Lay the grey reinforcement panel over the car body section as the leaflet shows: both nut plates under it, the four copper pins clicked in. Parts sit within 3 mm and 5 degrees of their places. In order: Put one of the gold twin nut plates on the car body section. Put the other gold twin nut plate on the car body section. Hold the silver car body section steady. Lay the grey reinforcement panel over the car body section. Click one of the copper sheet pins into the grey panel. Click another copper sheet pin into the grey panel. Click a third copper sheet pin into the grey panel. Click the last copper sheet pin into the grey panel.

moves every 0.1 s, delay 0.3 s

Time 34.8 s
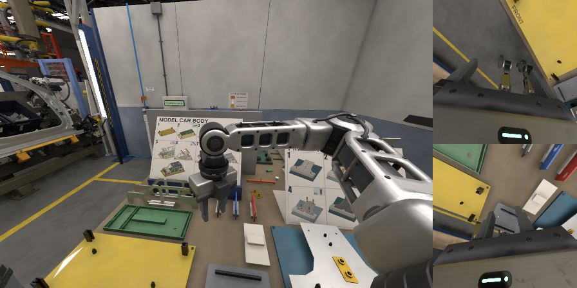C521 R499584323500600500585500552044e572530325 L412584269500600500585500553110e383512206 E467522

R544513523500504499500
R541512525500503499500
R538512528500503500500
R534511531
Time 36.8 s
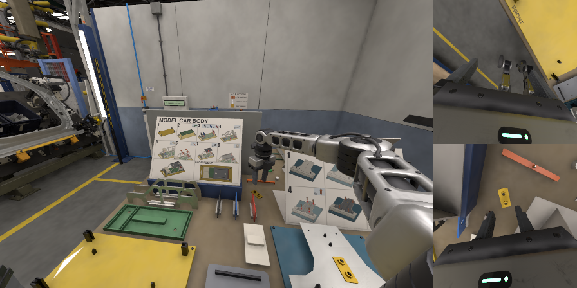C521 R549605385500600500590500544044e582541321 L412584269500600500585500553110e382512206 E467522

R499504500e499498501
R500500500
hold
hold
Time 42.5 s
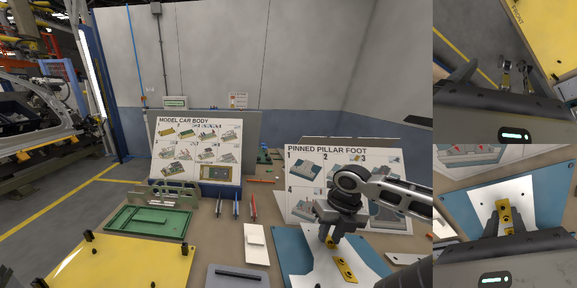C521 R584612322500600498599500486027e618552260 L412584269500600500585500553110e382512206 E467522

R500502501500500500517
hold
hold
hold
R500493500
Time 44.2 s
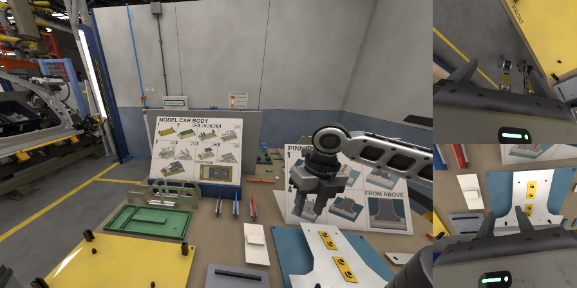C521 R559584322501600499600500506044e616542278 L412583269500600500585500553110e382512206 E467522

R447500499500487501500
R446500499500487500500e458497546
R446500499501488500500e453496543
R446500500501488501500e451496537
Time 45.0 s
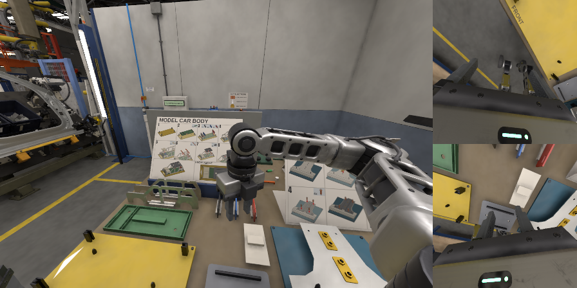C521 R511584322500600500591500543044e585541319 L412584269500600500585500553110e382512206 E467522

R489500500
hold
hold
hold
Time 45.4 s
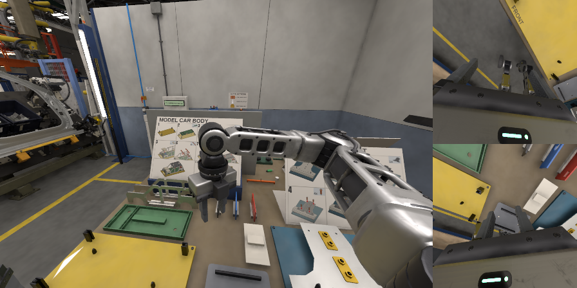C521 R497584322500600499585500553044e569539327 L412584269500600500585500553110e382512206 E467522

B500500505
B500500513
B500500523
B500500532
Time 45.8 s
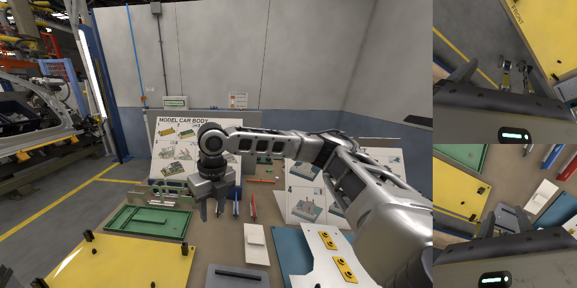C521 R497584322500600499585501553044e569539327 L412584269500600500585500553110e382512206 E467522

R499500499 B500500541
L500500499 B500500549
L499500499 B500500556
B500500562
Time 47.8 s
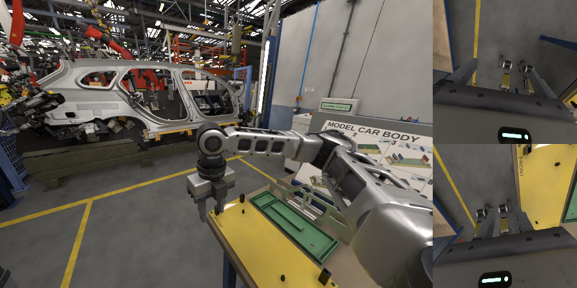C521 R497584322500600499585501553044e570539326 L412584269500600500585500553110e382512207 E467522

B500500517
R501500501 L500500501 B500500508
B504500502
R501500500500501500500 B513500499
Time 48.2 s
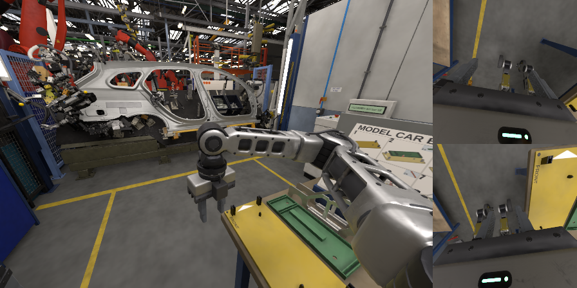C521 R497584322500600499585501553044e569539327 L412584269500600500585500553110e382512206 E467522

B524500500
B534500500
B543500501
B551500501
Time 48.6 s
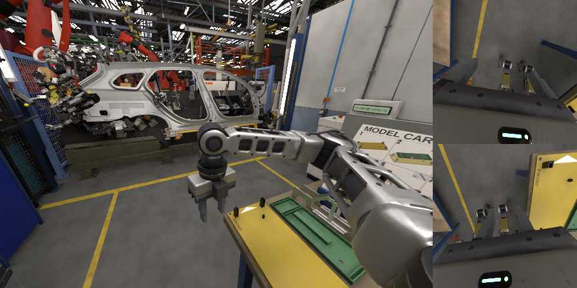C521 R497584322500600500585501553044e569540327 L412583269500600500585500553110e383512205 E467522

B558500501
B563500500
B565500500
B566500501
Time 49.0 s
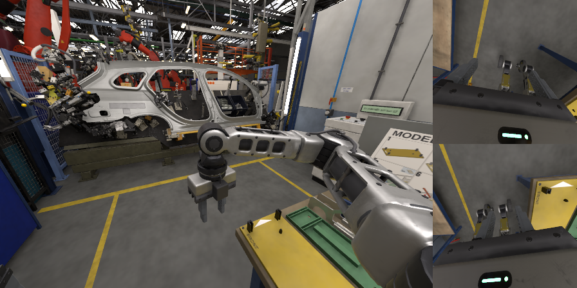C521 R497584322500600500585501553044e570540325 L412584269500600500585500553110e384512203 E467522

B566500501
B563500501
B559500500
B553500500
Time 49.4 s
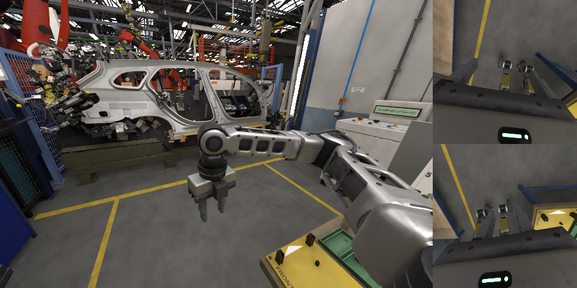C521 R497584322500600499585501553044e570539324 L412584269500600500585500553110e384512203 E467522

B546500500
B538500501
B529500501
B518500500
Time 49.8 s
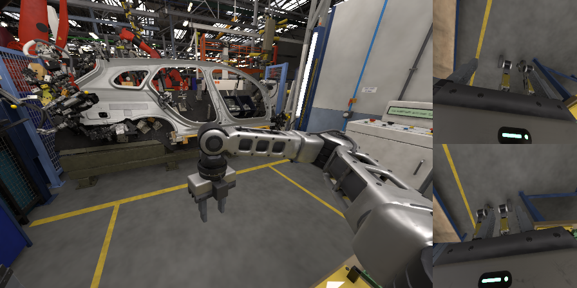C521 R497584322500600499585501553044e570539325 L412584269500600500585500553110e384512203 E467522

B508500500
B503500498
B505500495
B510500491
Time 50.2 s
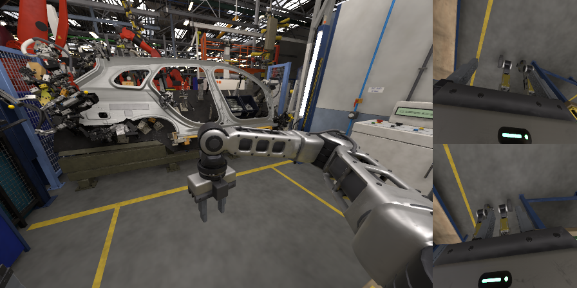C521 R497584322500600499585501553044e569539327 L412584269500600500585500553110e383512205 E467522

B515500487
B520500482
B524500478
L500500501 B528499475
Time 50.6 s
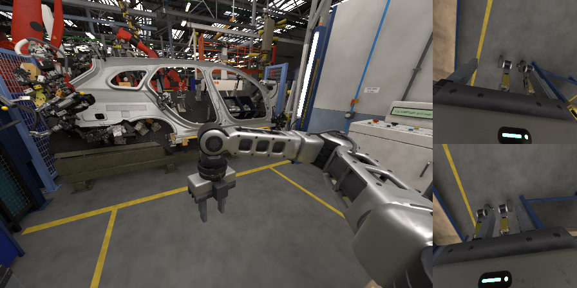C521 R497584322500600500585501553044e568540327 L412584269500600500585500553110e383512204 E467522

B532499472
B536499468
B539499464
B543498460
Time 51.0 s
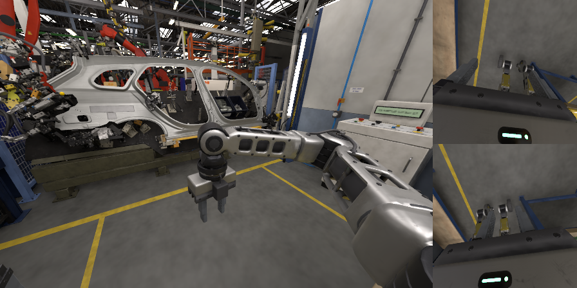C521 R497584322500600500585501553044e568540327 L412584269500600500585500553110e383512203 E467522

R501500501 B546498457
B550498454
B553498452
B556497449
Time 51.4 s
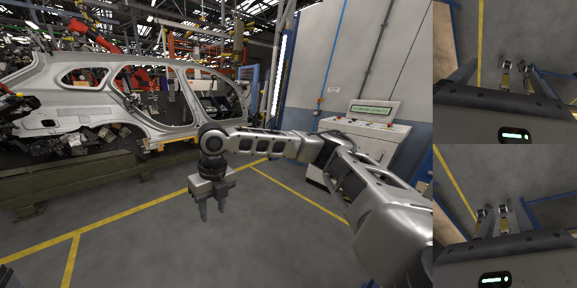C521 R497584322500600500585501553044e568540327 L412583269500600500585500553110e384512202 E467522

L501500501 B559497446
L501500501 B562497444
B564497442
B566496439
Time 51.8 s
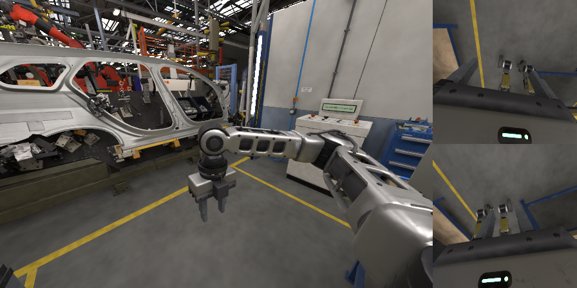C521 R497584322500600500585501553044e568540326 L412584269500600500585500553110e384512201 E467522

B568496437
B570496436
B571496435
B572496434
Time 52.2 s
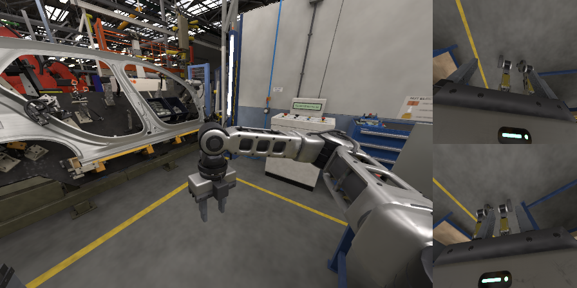C521 R497584322500600500585501553044e568540326 L413584269500600500585500553110e385512200 E467522

R501500500 B573495433
B574495432
B575495432
B575496432
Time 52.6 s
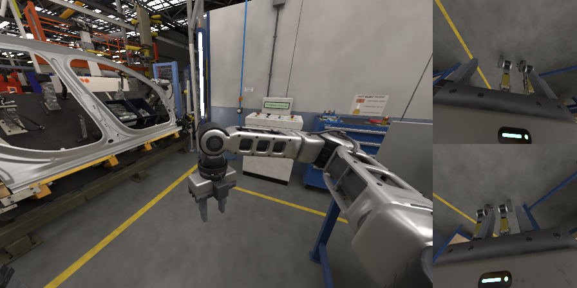C521 R497584322500600500585501553044e568539326 L413584269500600500585500553110e385512200 E467522

B574496432
B574495432
B573495433
B572496434
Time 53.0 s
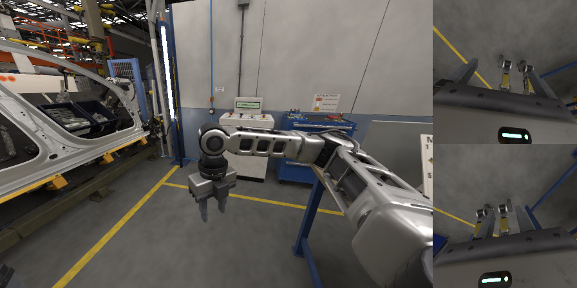C521 R498584322500600499585501553044e568539326 L413584269500600500585500553110e385512199 E467522

B571496435
B570496436
B569496437
B567496439
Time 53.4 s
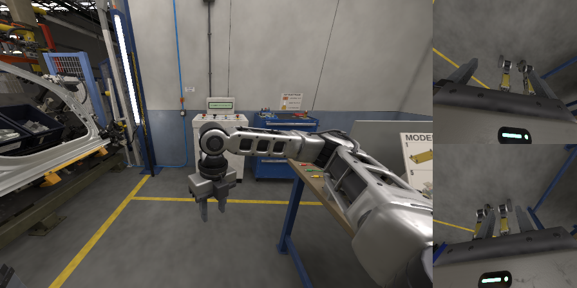C521 R497584322500600499585501553044e568539326 L413584269500600500585500553110e385512200 E467522

B564496441
B562497443
B559497446
B557498448
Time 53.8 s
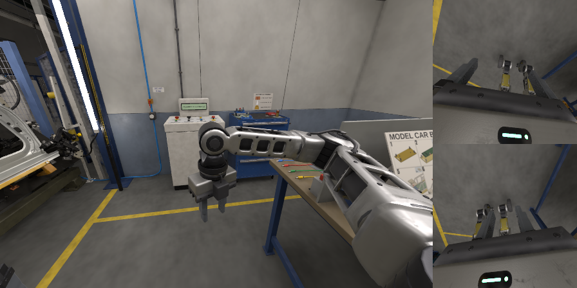C521 R498584322500600499585501553044e568539326 L413584269500600500585500553110e385512200 E467522

B554498451
B550498454
B547498457
B544498460
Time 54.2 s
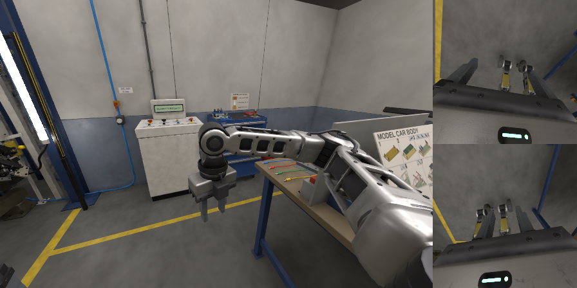C521 R497584322500600499585501553044e568539326 L413584269500600500585500553110e384512201 E467522

B540499463
B536499467
R500500499 B532499471
L500500499 B528499475
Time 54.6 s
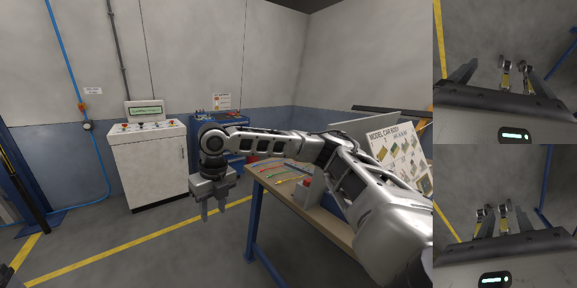C521 R497584322500600499585501553044e569539326 L413584269500600500585500553110e384512202 E467522

B524500478
B520500482
R499499499 B515500486
B511500490
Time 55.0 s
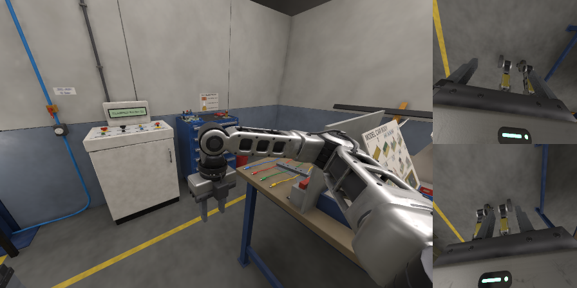C521 R497584322500600499585501553044e569539327 L413584269500600500585500553110e383512204 E467522

R500500500 B507500494
R500500500 B504500497
B510500499
B522500500
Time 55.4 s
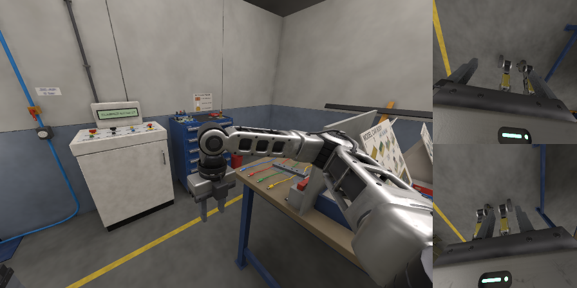C521 R497584322500600499585501553044e568539327 L412584269500600500585500553110e383512205 E467522

B529500500
B524500500
hold
hold
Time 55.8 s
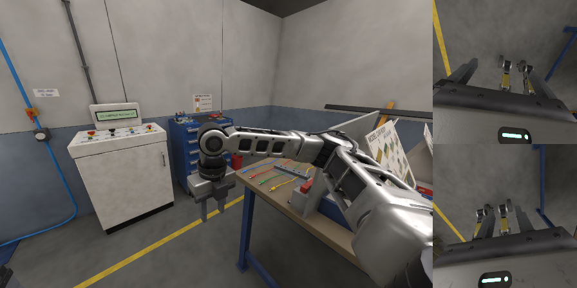C521 R497584322500600500585501553044e569540326 L412584269500600500585500553110e383512205 E467522

hold
hold
hold
hold
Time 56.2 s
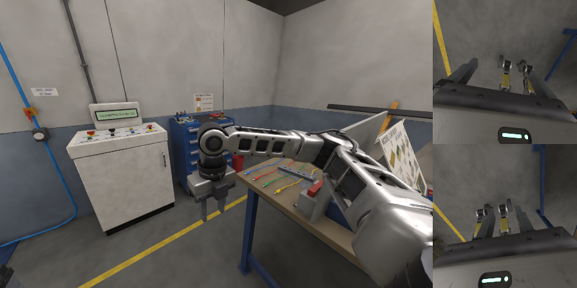C521 R497584322500600499585501553044e568540328 L412584269500600500585500553110e382512206 E467522

hold
B503500500
B511500500
B522500500
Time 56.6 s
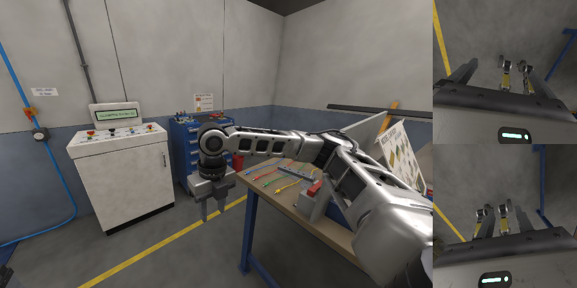C521 R497584322500600499585501553044e568539328 L412584269500600500585500553110e382512206 E467522

B532500500
B541500500
B549500501
B555500501
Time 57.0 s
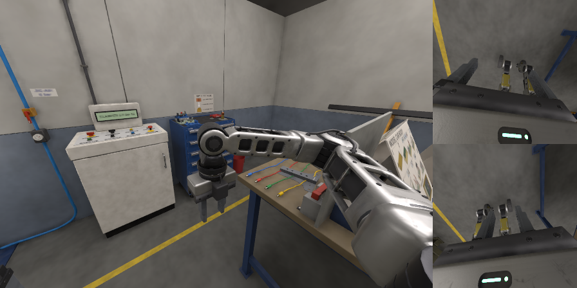C521 R497584322500600500585501553044e569540326 L412584269500600500585500553110e383512205 E467522

B561500500
B564500500
B566500501
B567500501
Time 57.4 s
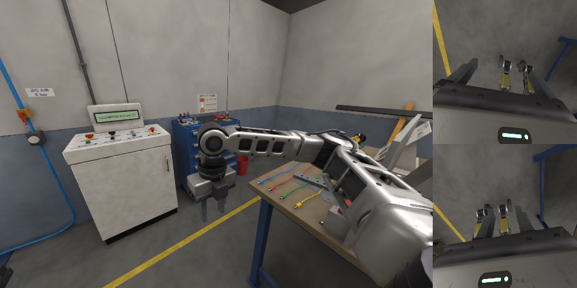C521 R497584322500600500585501553044e570539325 L412584269500600500585500553110e384512203 E467522

B567500500
B564500500
B559500501
B553500501
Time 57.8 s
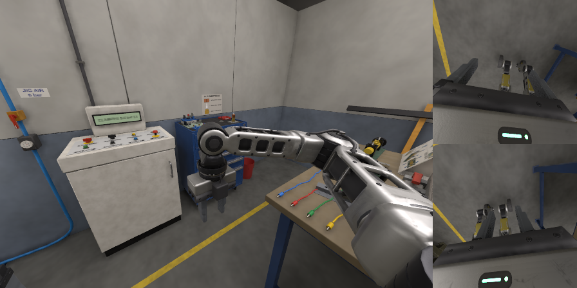C521 R497584322500600499585501553044e570539324 L412584269500600500585500553110e384512203 E467522

B547500500
B539500500
B530500500
B520500500
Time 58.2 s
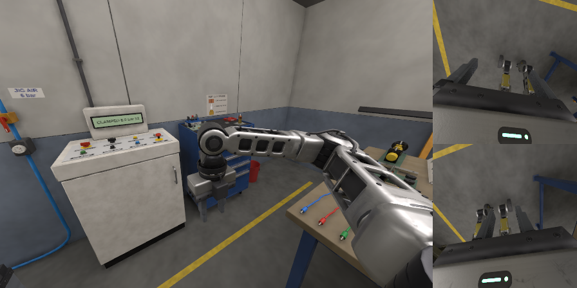C521 R497584322500600499585501553044e570539325 L413584269500600500585500553110e384512203 E467522

B510500500
B505500497
B509500489
B519500478
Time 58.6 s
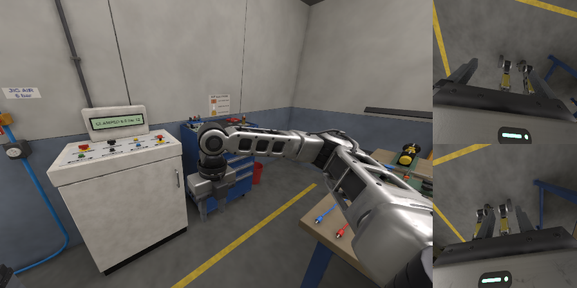C521 R497584322500600499585501553044e569539327 L413584269500600500585500553110e383512205 E467522

B529499467
R500501502 B538498456
L501500502 B546498447
B552498439
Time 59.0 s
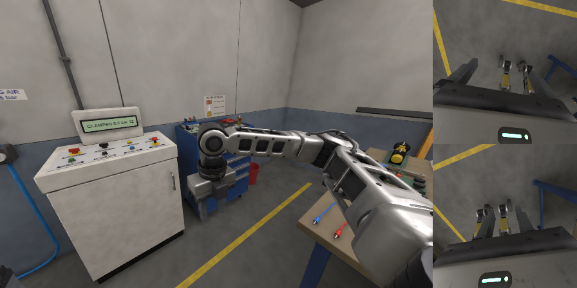C521 R497584322500600500585500553044e568540327 L412584269500600500585500553110e383512203 E467522

R500501501 B558497433
B562496428
B564495425
B565495423
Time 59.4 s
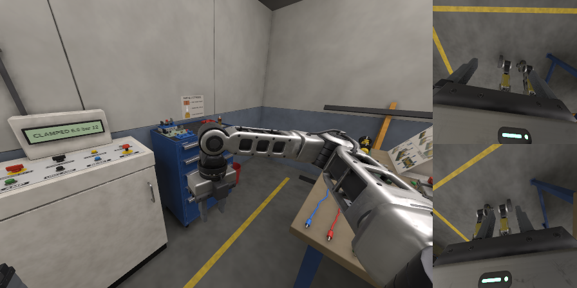C521 R497584322500600500585500553044e568540327 L413584270500600500585500553110e385512200 E467522

B566495423
B565495424
B562496427
B558496431
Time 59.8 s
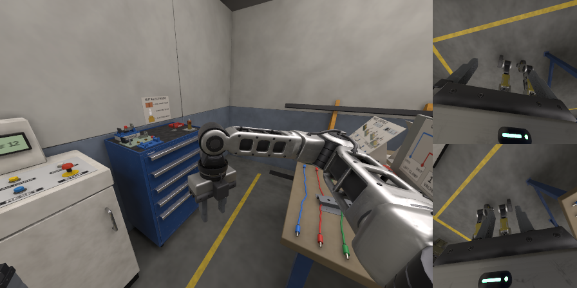C521 R497584322500600500585501553044e568540326 L413584270500600500585500553110e385512200 E467522

B553497438
B546498445
B539498454
B531499464
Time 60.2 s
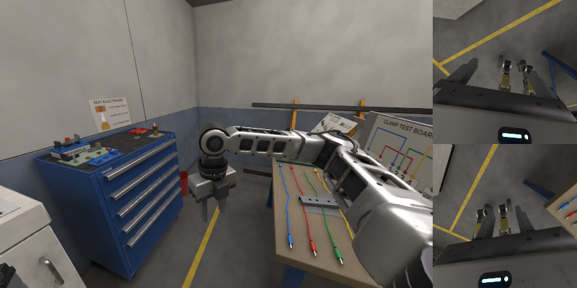C521 R497584322500600499585501553044e568540326 L413584269500600500585500553110e384512201 E467522

L500500499 B522500475
R499499499 B512500485
L500499497
hold
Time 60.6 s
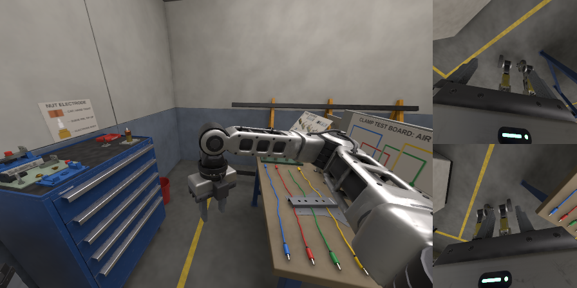C521 R497584322500600499585501553044e568539327 L413584269500600499585500553110e383512204 E467522

hold
hold
hold
hold
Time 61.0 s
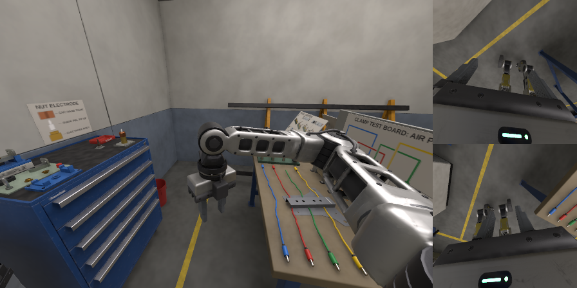C521 R497584322500600499585501553044e568540328 L413583269500600500585500553110e382512206 E467522

hold
R513501506500496500540
R528502513500492500540
R540503517500490500527
R546504520500488500500
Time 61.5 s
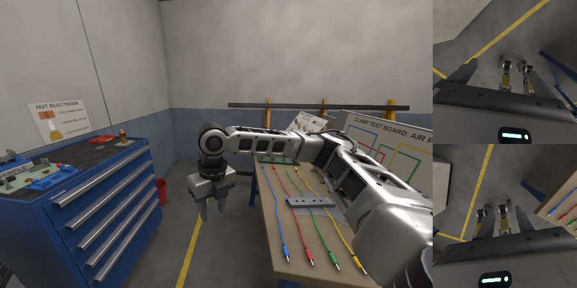C521 R497584322500600499585501553044e568539328 L413584269500600500585500553110e382512206 E467522

R548504522500487500500
R548504522500486500500
R548504522500486499500
R549504522501487499500
